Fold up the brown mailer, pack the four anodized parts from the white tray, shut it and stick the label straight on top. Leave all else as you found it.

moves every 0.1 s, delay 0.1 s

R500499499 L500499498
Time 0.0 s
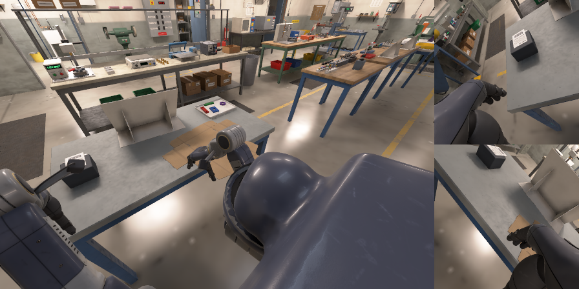C540 R479626350500600500417500555096t515488623i521606624m504606625r487607622l472604602e538631301 L393607296500600500583500445096t515512623i521394624m504394625r487393622l472396602e457610248 E443540

E509503
E532512
L501500499 E565523
E598535
E623544
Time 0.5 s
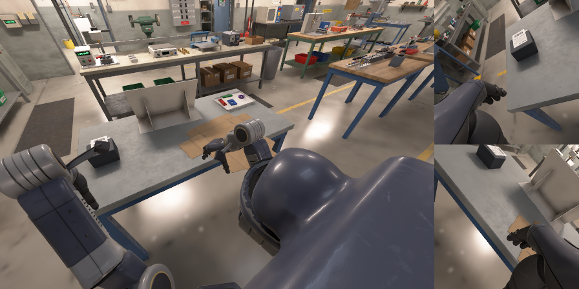C544 R500624351500600500427500568096t515488623i521606624m504606625r487607622l472604602e550630294 L406605312500600500573500432096t515512623i521394624m504394625r487393622l472396602e461608254 E453543

E636549
E634548
E619542
L499499499 E590532
E555520
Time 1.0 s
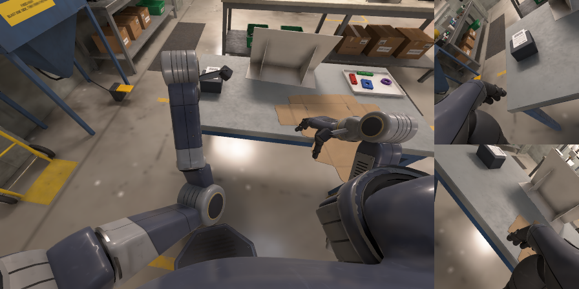C558 R579618322500600500487500599096t515488623i521606624m504606625r487607622l472604602e582624246 L482599351500600500513500401096t515512623i521394624m504394625r487393622l472396602e487602271 E492557

hold
hold
hold
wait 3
L499499499
R499494499e500495500 L499494499e500495500
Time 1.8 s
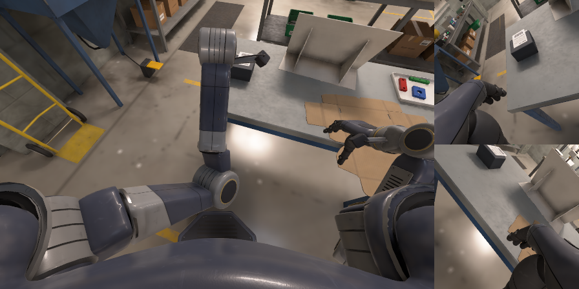C561 R591617310500600500500500600096t515488623i521606624m504606625r487607622l472604602e583623234 L499598353500600500500500400096t515512623i521394624m504394625r487393622l472396602e493601273 E500560

R499486499e500487500 L499486499e500486500
R499479498e500480500 L499479499e500480500
R499478498e500479500 L499478498e500479500
R499481499e499482500 L499482498e499482499
R499489499e499489500 L499490499e499489499
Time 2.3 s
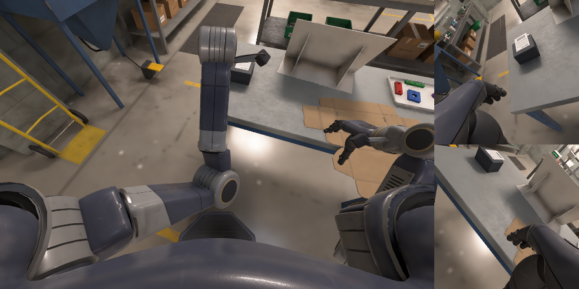C561 R591617310500600500500500600096t515488623i521606624m504606625r487607622l472604602e583623234 L499598353500600500500500400096t515512623i521394624m504394625r487393622l472396602e494601273 E500560

hold
hold
hold
hold
hold
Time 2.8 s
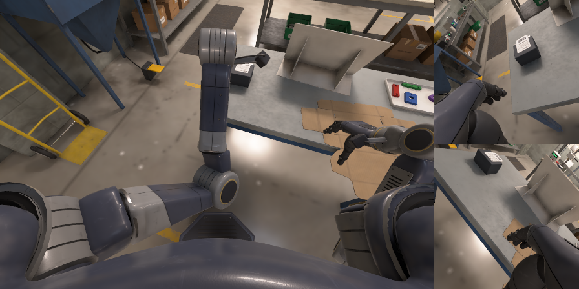C561 R591617310500600500500500600096t515488623i521606624m504606625r487607622l472604602e583623234 L499598353500600500500500400096t515512623i521394624m504394625r487393622l472396602e493601273 E500560

B500499500
B499496501
B499491503
B498486504
R501500499 B498482505
B497477507
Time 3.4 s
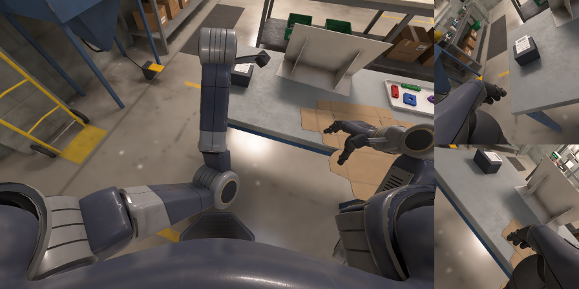C561 R592617310500600500500500600096t515488623i521606624m504606625r487607622l472604602e584623234 L499598353500600500500500400096t515512623i521394624m504394625r487393622l472396602e494601273 E500560

B497473508
B496469509
B496466511
B496462512
B496458512
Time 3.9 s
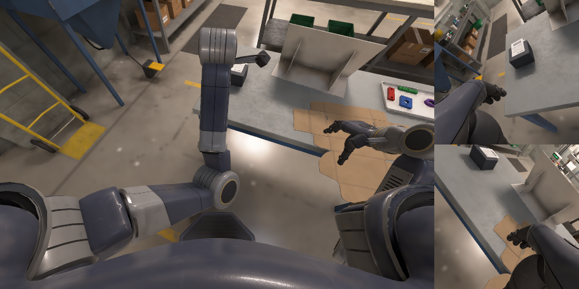C561 R592617310500600500500500600096t515488623i521606624m504606625r487607622l472604602e583623234 L499598353500600500500500400096t515512623i521394624m504394625r487393622l472396602e494601273 E500560

B495454513
B494451515
B494449516
B494446516
B494443517
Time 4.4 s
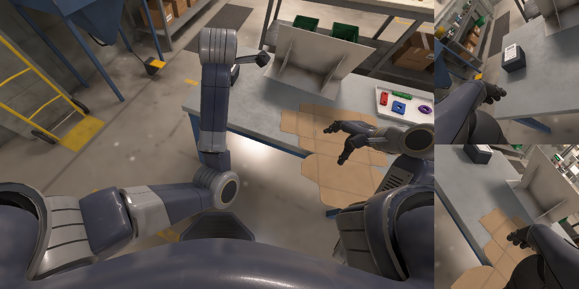C561 R591617310500600500500500600096t515488623i521606624m504606625r487607622l472604602e583623234 L499598353500600500500500400096t515512623i521394624m504394625r487393622l472396602e494601273 E500560

B494441518
B493439518
B493437518
B493436519
B493436520
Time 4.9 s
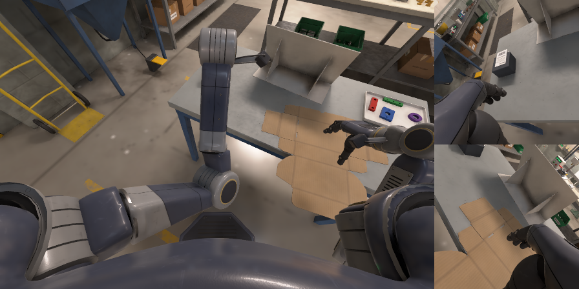C561 R591617310500600500500500600096t515488623i521606624m504606625r487607622l472604602e583623234 L499598353500600500500500400096t515512623i521394624m504394625r487393622l472396602e494601273 E500560

B493435520
B493434520
B492434520
B492434519
B493435519
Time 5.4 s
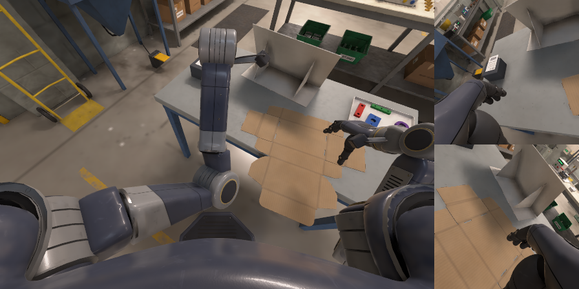C561 R591617310500600500500500600096t515488623i521606624m504606625r487607622l472604602e583623234 L499598353500600500500500400096t515512623i521394624m504394625r487393622l472396602e494601273 E500560

B494436519
B493437519
B493438519
B494440518
B494442517
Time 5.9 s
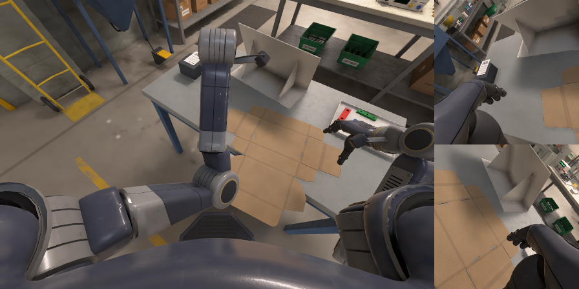C561 R591617310500600500500500600096t515488623i521606624m504606625r487607622l472604602e586623235 L499598353500600500500500400096t515512623i521394624m504394625r487393622l472396602e496601272 E500560

B494444517
B494447516
B494450515
B494453514
B495456513
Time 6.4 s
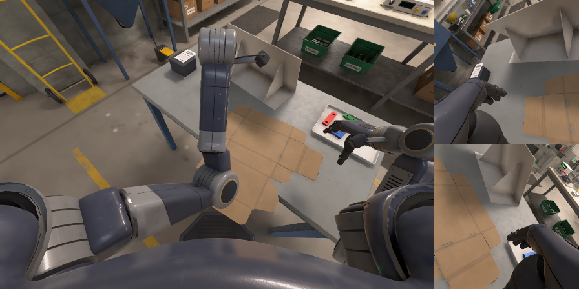C561 R591617310500600500500500600096t515488623i521606624m504606625r487607622l472604602e583623234 L499598353500600500500500400096t515512623i521394624m504394625r487393622l472396602e493601273 E500560

B495460512
B496464511
B496468510
B497471509
B497475507
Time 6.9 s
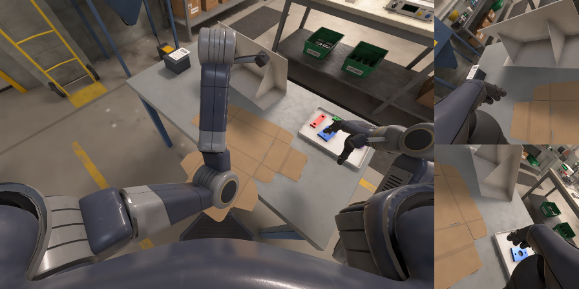C561 R591617310500600500500500600096t515488623i521606624m504606625r487607622l472604602e582623234 L499598353500600500500500400096t515512623i521394624m504394625r487393622l472396602e493601273 E500560

B498480506
B498485505
B498489503
B499493502
hold
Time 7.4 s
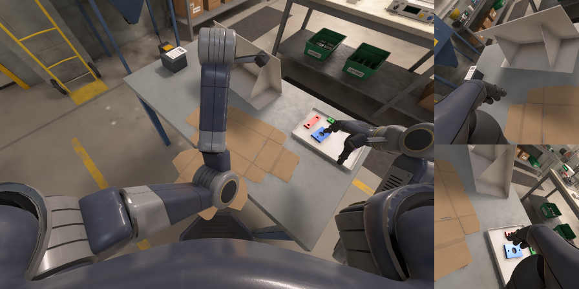C561 R591617310500600500500500600096t515488623i521606624m504606625r487607622l472604602e582623234 L498598353500600500500500400096t515512623i521394624m504394625r487393622l472396602e493601273 E500560

hold
hold
hold
hold
hold
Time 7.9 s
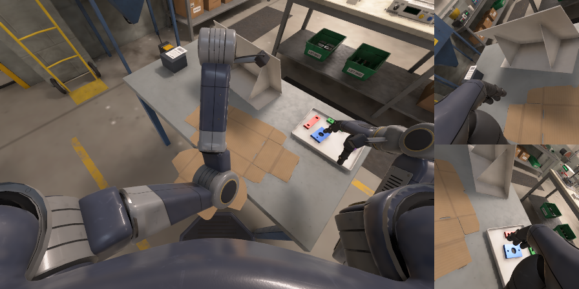C561 R591617310500600500500500600096t515488623i521606624m504606625r487607622l472604602e583623234 L499598353500600500500500400096t515512623i521394624m504394625r487393622l472396602e494601273 E500560

L499499500
L497499502501501500500
L495498506503503501500e492505506
L493497509505506502500e485509510
L491497512507508503500e480511513
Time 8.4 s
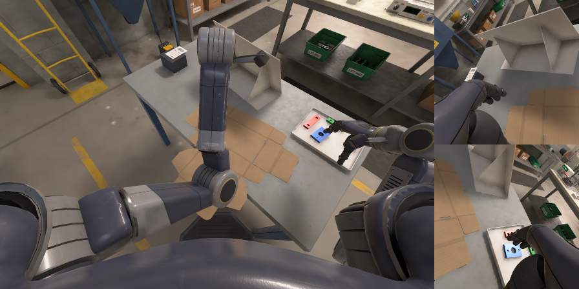C561 R591617310500600500500500600096t515488623i521606624m504606625r487607622l472604602e583623234 L498598354499600502497502400096t515512623i521394624m504394625r487393622l472396602e492602274 E500560

L491499515508510503500e476513514
L491501515508513504500e471514514
L491504513508515505500e465516513
L492509511507517506500e461517511
L493516508506518506500e458518508
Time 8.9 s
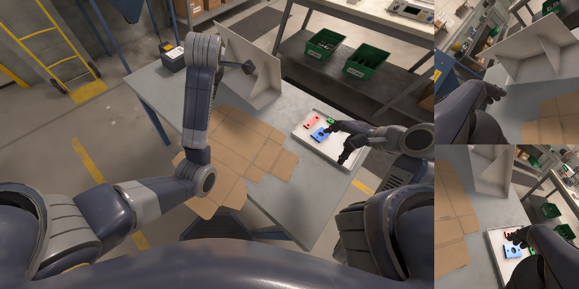C561 R591617310500600500500500600096t515488623i521606624m504606625r487607622l472604602e583623234 L494598363493598517476514404096t515512623i521394624m504394625r487393622l472396602e478609281 E500560

L494522503504520506500e456518503
L496528496502521505500e456517499
L498532490500521503500e457517494
L500536484498520501500e460516489
L502537479497520498500e463514485
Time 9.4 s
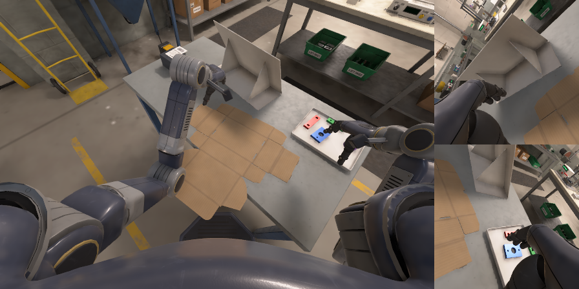C561 R591617310500600500500500600096t515488623i521606624m504606625r487607622l472604602e583623234 L492611364491596526441515421096t515512623i521394624m504394625r487393622l472396602e455619282 E500560

L504536475495519496500e467512483
L505532472494516495500e472510482
L507528471494514493500e477509481
L508523472495512492500e482508482
L507517474495510493500e486506484
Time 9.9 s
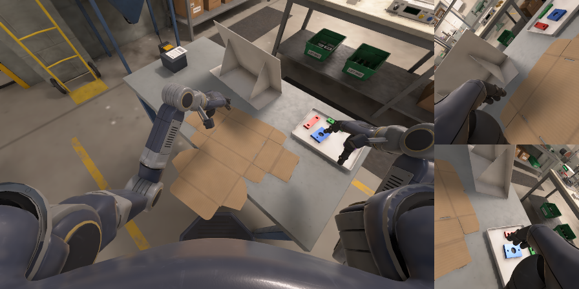C561 R591617310500600500500500600096t515488623i521606624m504606625r487607622l472604602e583623234 L496631349507598517418515445096t515512623i521394624m504394625r487393622l472396602e436626270 E500560

L506512478496508493500e490504487
L505508484497506494500e493503490
L503505489498503496500e496501494
L501502494
L500500498499501500500
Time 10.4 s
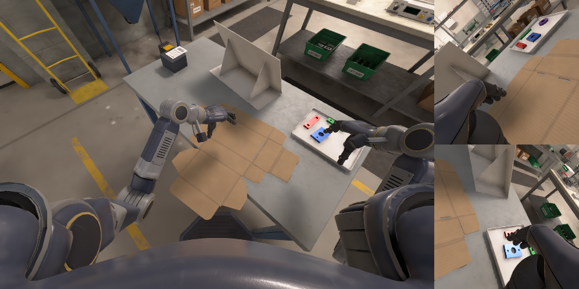C561 R591617310500600500500500600096t515488623i521606624m504606625r487607622l472604602e583623234 L499636340518598511414521453096t515512623i521394624m504394625r487393622l472396602e433628266 E500560

hold
L499499499500500500500
hold
R490502505501497500500t500508501i500492501m500492500r500492500l500494503 L499501499t500492501i500508501m500508500r500508500l500506503
R474507515502491501500t500512501i500488501m500488500r500488500l500491505 L499505499t500489501i500512501m500512500r500512500l500509505
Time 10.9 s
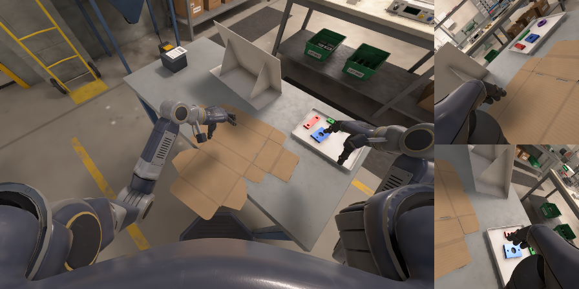C561 R591618310500600500500500600096t515488623i521606624m504606625r487607622l472604602e583623234 L500637339518598510414521454096t515512623i521394624m504394625r487393622l472396602e433628266 E500560

R462511525503487501500t500512501i500487500m500488500r500488500 L499507499t500488501i500513500m500512500r500512500
R459513530503487501500t500512500i500489500m500488500r500488500l501494503 L499507500t500488500i500511500m500512500r500512500l501506503
R460514531503488501500t500512500i500488500m500488500r500488500l501491503 L500507500t500488500i500512500m500512500r500512500l501509503
R461515532503489501500t500512500i500488500m500488500r500488500l501489502e500500514 L500507499t500488500i500512500m500512500r500512500l500511502
R461515532503490501500t500504500i500498500m500499500r500494500l500492501e503499516 L500507498t500496500i500502500m500501500r500506500l500508501
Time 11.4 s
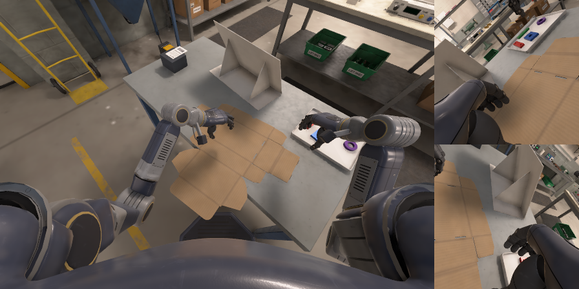C561 R574624324498600504480496598065t515507624i521586625m504587625r488587622l473591609e580625240 L500640339518598510414521454065t515493624i521414625m504413625r488413622l473409608e433628264 E500560

R461515533503491502500t501515498i500493499m500496499r500495500l499494499e503498519 L499507498t501484498i500507499m500503499r500505500l500506499
R462515533503491502500t500503500i500497500m500496500l499498499 L499507499t500497500i500503500m500504500l500502499
R462515533503490501500t500501500i500498500l500498500 L500507499t500499500i500502500l500502500
R462515533503490501500t500507499i500495500m500498500 L500507499t500494500i500504500m500502500
R462515534503490501500t500499500i500501500m500499500 L500507499t500501500i500499500m500501500
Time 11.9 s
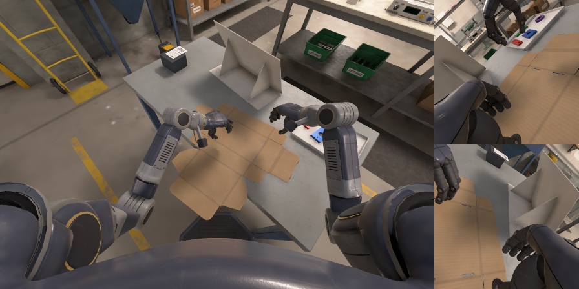C561 R553632342494600507462492592046t515517624i521577625m504579625r488578622l472581609e582623251 L500644339518598510414521454046t515483624i521423625m504421625r488421622l473419609e434629262 E500560

R463515534504491501500 L499507499i500499500
R463516534504491502500i500503500 L500507499
R463516533503490502500 L500507499
R463516534503490501500t500499500e496485535 L500507498
R463516535504490501500 L499507499
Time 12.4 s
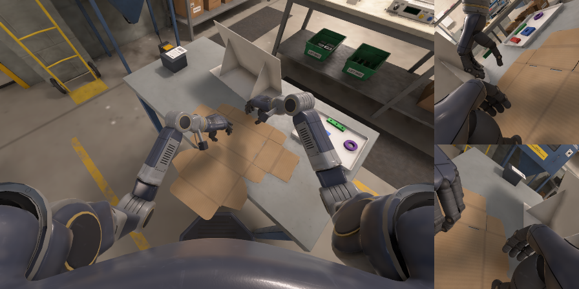C561 R532641361491599509446487583046t515517624i521578625m504578625r488578622l473580609e581618268 L500648339518598510414521454046t515483624i521423625m504422625r488421622l473420609e434629260 E500560

R464516534504490502500 L499507499
R466516532503490502500 L500507499
R469516530503490502500 L500507499
R474514525504491502500 L500507499
R482512517504491501500 L500507498
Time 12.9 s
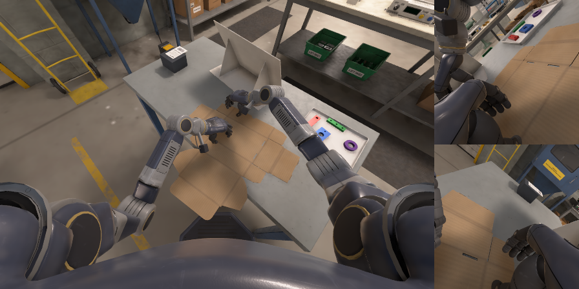C561 R513651379486598511431483570047t515516624i521578625m504578625r488578622l473580609e573609287 L500653339518598510414520454046t515483624i521423625m504422625r488421622l473420609e435630258 E500560

R490510510503493501500 L500508498
R497510504 L500510499
R500511500 L500511499
R500511499 L500511499
R500507499 L500508499
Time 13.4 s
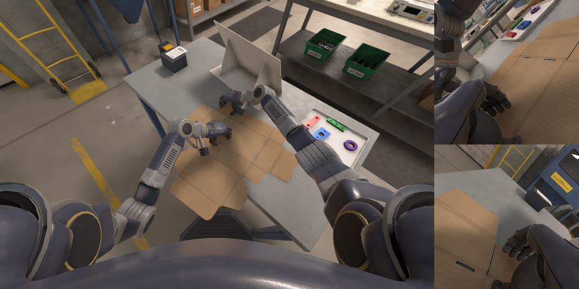C561 R508658384484598513424479562047t515516624i521578625m504578625r488578622l473580609e567607292 L500658339518598510414521454046t515483624i521423625m504422625r488421622l473420609e435630256 E500560

R500506498
hold
Lt500502501
Rt501499501
R500506500 L495505502t499502501
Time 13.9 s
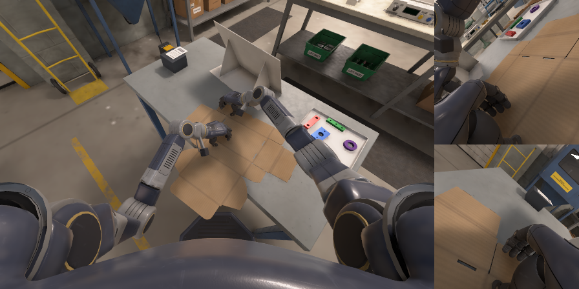C561 R508659385484598513425479562046t515517624i521578625m504578625r488578622l473580609e566608293 L500659340518598510414520453045t515483624i521423625m504422625r488421622l473420609e435630257 E500560

R500506501 L487505508
R500506501500499500500t500499501 L480505514t498505500
Rt499499501 L476505517t495507500
R500506500 L474504518500499500500t494509500
R501506498500499501500t497499500 L474504519t493510501
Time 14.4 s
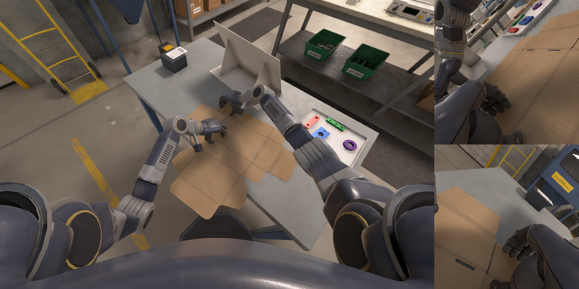C561 R508659386484598513424480562047t517516625i521578625m504578625r488578622l473580609e565607295 L493659344518598509414520453041t519478624i521423625m504422625r488421622l473420609e433630260 E500560

R502506496t496499500 L476504521t492511501
R503506494501499500500 L476504522501500500500t491511501
R503506492501498500500t496497500 L478505522t491511500
R504506490 L480505523501499500500t491511500
R505505487500499500500t498493500 L482505523t490511500
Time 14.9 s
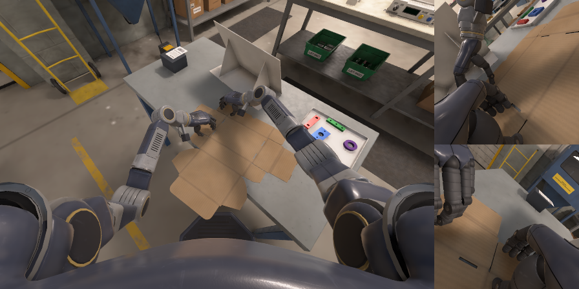C561 R508659384484598513423479560042t514521624i521578625m504578625r488578622l473580609e566608293 L482659355518598510415521452045t518482624i521423625m504422625r488421622l473420609e430627267 E500560

R504505485t500491500 L484505523
R503505482499499500500t501489501e510508487 L487506522
R503504479499498500500t503488501e511508486 L490506522501499500500t492507500
R502504477t504489501 L495504521t498502500
R501505475t504489501 L498504519t498500500
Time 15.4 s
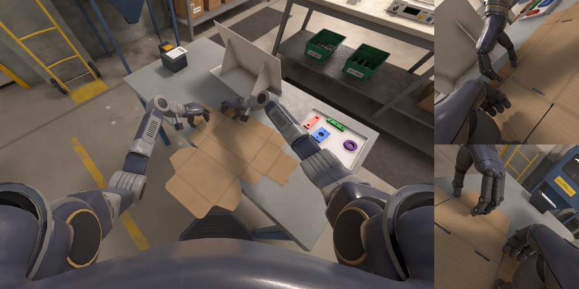C561 R510659377484598513422479559044t511519624i521578625m504578625r488578622l473580609e571612286 L475659367518598510415520451053t512490625i521423625m504422625r488421622l473420609e428621277 E500560

R500505473499499501500t506492501 L501504517t498497500
R498506472499498501500t508493501 L503504516t499495500
R497507471t510496501 L506504514501499499500t499494500
R496507470498499500500t511497501 L510504511t500493500
R497507471t509498501 L513505509t501491499
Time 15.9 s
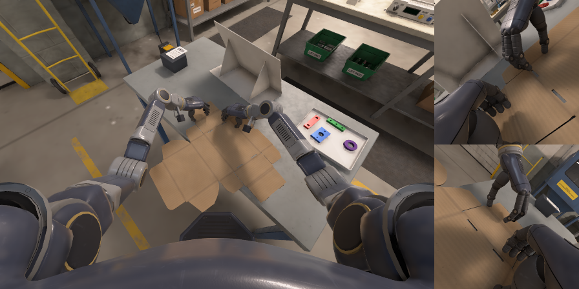C561 R510658364483598513421479557051t512512624i521578625m504578625r488578622l473580609e574618275 L476659377517598510416520450054t512491625i521423625m504422625r488421622l473420609e429616286 E500560

R497507472499499501500 L516505508500500499500t502490499
R498507473499498501500t504498501e499511476 L518504505t503490500
R499507474e498510477 L521503503t504491500
R498506475t502497500 L522503501t505492500
R496507476499499501500t501496500 L521503499500499499500t506493500
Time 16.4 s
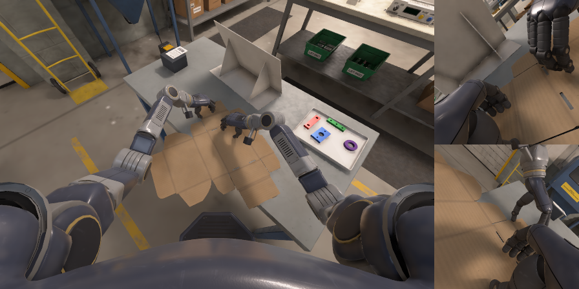C561 R510658350484598512419479555047t518516625i521578625m504578625r488578622l473580609e574624263 L483659381517598510416520449048t511485624i521423625m504422625r488421622l473420609e433613290 E500560

R495506478 L519503498
R495506480500499500500t501496501 L518503496t507494500
R496506486t501496501 L514503496t507496500
R497506492 Lt508497500
Lt507498500
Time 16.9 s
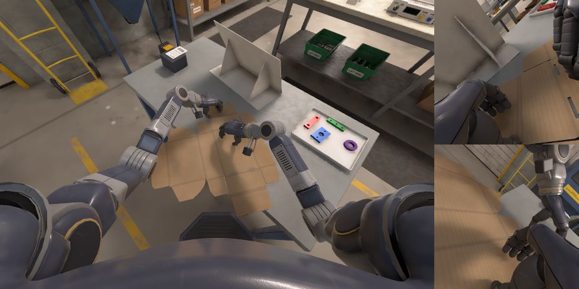C561 R508658341484598512419480554048t515516625i521578625m504578625r488578622l473580609e570628254 L492659381517598511417520449044t513481624i521423625m504422625r488421622l473420609e436613291 E500560

Lt508498501
Rt504497500 Lt508499501
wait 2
L503504497t508499500e507503497
L503503497e511504496
R499502498t505497501 L503500496t508500500e509503497
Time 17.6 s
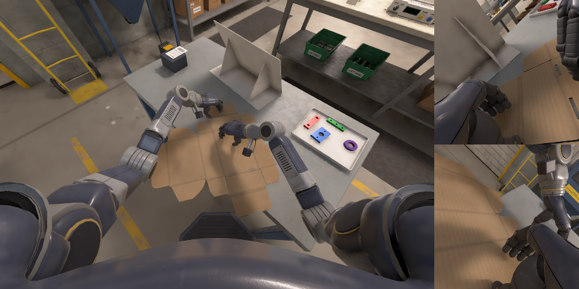C561 R508658340484598512418480554048t514515624i521578625m504578625r488578622l473580609e570628254 L492659381517598511417521449045t514483625i521423625m504422625r488421622l473420609e437613291 E500560

R499498497 L503496496t509499500e505502497
R500493498t504498501 L502488498t506499500
R500489499t500501500 L498479498t502500500
R497490505t497503499 L481479492501498500500t495501500
R492494511 L464485483501497500500t493501500
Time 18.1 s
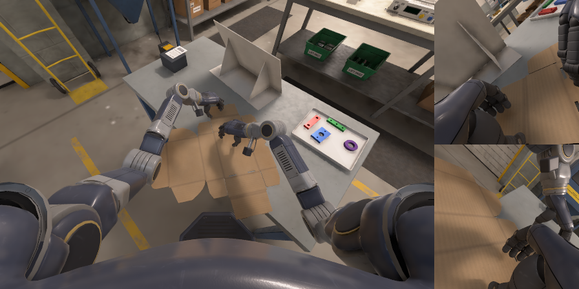C561 R507656340483598512419480554050t519513625i521578625m504578625r488578622l473580609e570628253 L492654379518598510417521449045t522483625i521423625m504422625r488421622l473420609e439614289 E500560

R490497514t497502500 L461489471501497499500
R490498515 L467491461501497498500
R491498514 L477493453500496499500t499501500
R493498512 L484495449500496499500
R494500511 L490496447500497499500
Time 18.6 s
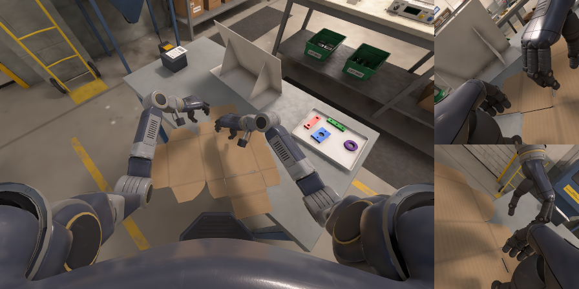C561 R503654347483598511419480554047t515516625i521578625m504578625r488578622l473580609e573624264 L475648363519597514421523444046t515483625i521423625m504422625r488421622l473420609e433625271 E500560

R494501510 L494497447500497499500
R494501510 L498499446500496499500
R494500509 L501501446500496499500
R495501507 L504502446500497499500
R497502505 L507502446500497499500
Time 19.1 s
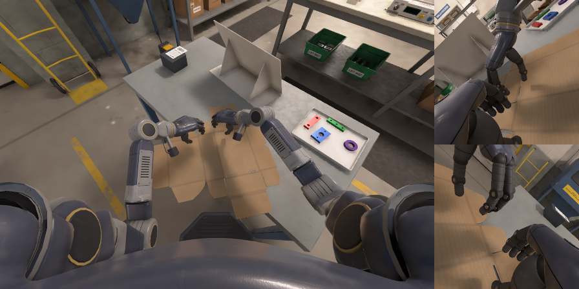C561 R499655353483598511419480554047t515516625i521578625m504578625r488578622l473580609e572621271 L472647335520597517426526438047t515484625i521423625m504422625r488421622l473420609e440632241 E500560

R497503504 L509503447500497500500
R497503504 L511505448500497500500
R498505503 L514507449501497499500
R499508501 L517508450501497499500e521465438
R500509499 L519508455500498499500e516463446
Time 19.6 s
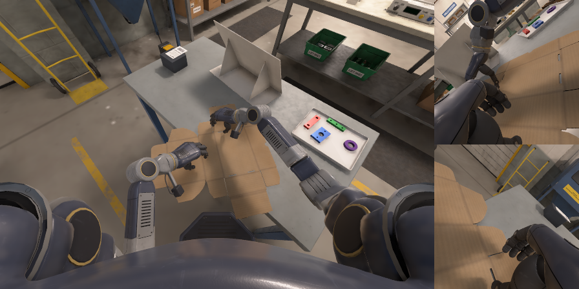C561 R498657356483598512419480554047t515516625i521578625m504578625r488578622l473580609e571620274 L478649307520596520430528434047t515484625i521423625m504422625r488421622l473420609e452624208 E500560

R500507498 L520509462500498499500
R500505499 L517509473500498500500
L514509483500499500500
Rt501499500 L508512492
L502515497
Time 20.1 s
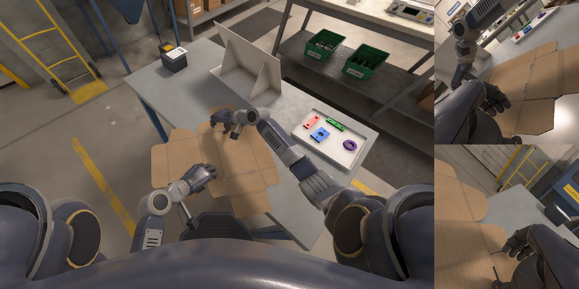C561 R497659357483598512419480555046t515517624i521578625m504578625r488578622l473580609e570620275 L487654290520596521433529432047t515484625i521423625m504422625r488421622l473420609e457608188 E500560

L500515499
Rt500499500 L500512500
L499507500
Rt500499500
hold
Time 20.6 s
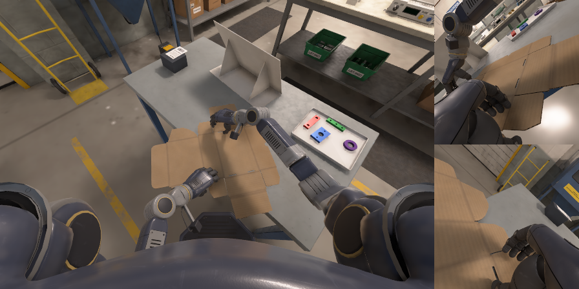C561 R498659357483598511419480555047t515516624i521578625m504578625r488578622l473580609e570620275 L488660289520596521433529432047t515484625i521423625m504422625r488421622l473420609e455608187 E500560

hold
L497499503
Rt500498501 L493499506
L485500509500499500500
L477500510500498500500e501508508
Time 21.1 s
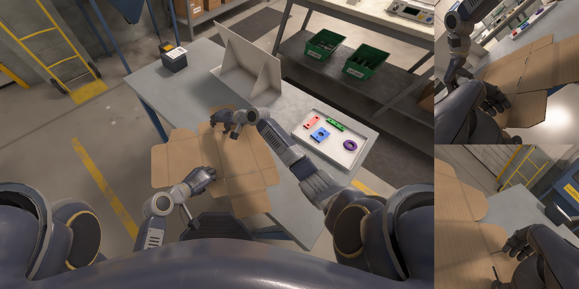C561 R497659357483598512419480555046t515517624i521578625m504578625r488578622l473580609e570620275 L486660291520596521433529432047t516484625i521423625m504422625r488421622l473420609e455609188 E500560

L472500511501498499500e501509510
L471500513501498499500
L470500516500498500500
Rt499495500 L469500519500498500500t498500499
L469500521501498500500
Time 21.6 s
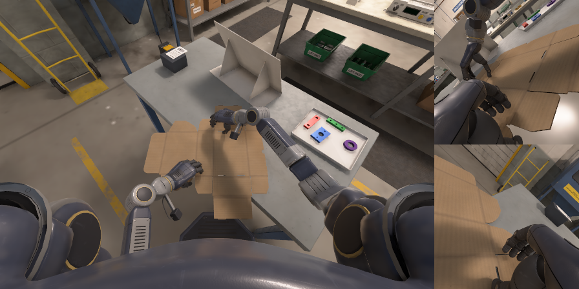C561 R497659357483598512419480555045t516518624i521578625m504578625r488578622l473580609e570620275 L470660299520595522436530429047t516484625i521423625m504422625r488421622l473420609e455615195 E500560

Rt499494500 L469500523501498500500
L469499526500497500500t498500500
Rt499493501 L470499529500497500500
L472500531501498500500
L474500533501498500500t498500500
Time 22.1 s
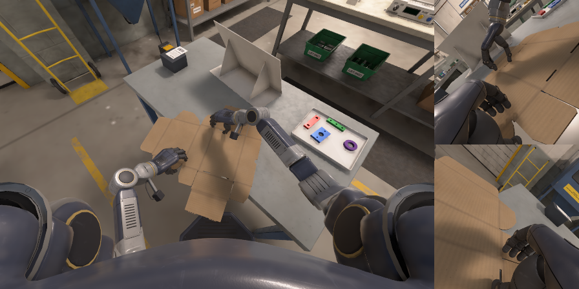C561 R497659357483598512419480555046t515517624i521578625m504578625r488578622l473580609e571620275 L454660313520595524440531427047t515484624i521423625m504422625r488421622l473420609e452625210 E500560

Rt499494500 L476499536501497500500
L478499538501497500500
Rt499494500 L480499539501497500500
L483499539501497500500t498500501
L486499540501497500500
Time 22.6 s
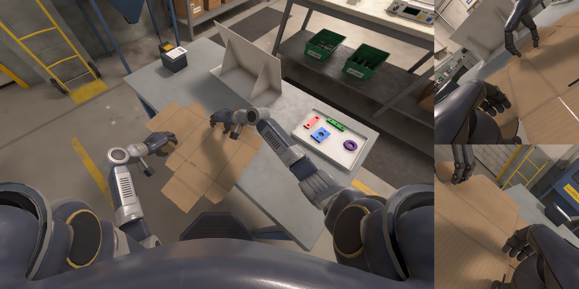C561 R497659357483598512419480555047t515516624i521578625m504578625r488578622l473580609e571620275 L442660333520594526444533424047t515485624i521423625m504422625r488421622l473420609e446632231 E500560

L489500541501497500500
L492499541501497500500t499499500
Rt500495501 L495499540501498500500
Rt501495501 L497498540501498500500t500498499
L500497539501497500500
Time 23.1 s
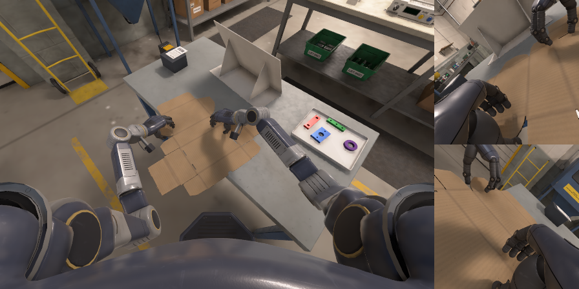C561 R497659357483598512419480555047t514516624i521578625m504578625r488578622l473580609e571620274 L437660356519594528447534422048t514485625i521423625m504422625r488421622l473420609e440632251 E500560

R501504498500500501500 L503496537501497500500
L504496534501498500500t500498500
L506496532501498500500
Rt501495500 L507498531501498500500t501498500
L508499528501498500500
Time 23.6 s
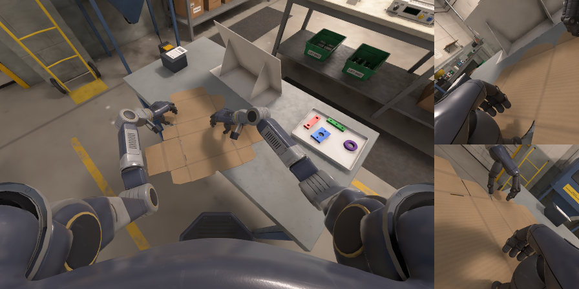C561 R498658357483598512419479555048t514515625i521578625m504578625r488578622l473580609e571620274 L439658376518594529451535420047t514485624i521423625m504422625r488421622l473420609e437627267 E500560

Rt502496500 L509500524501498500500t500494499
L507503517t498484500
Lt497475499
L504504506503500499500t496470499
Rt503497501 Lt495465498
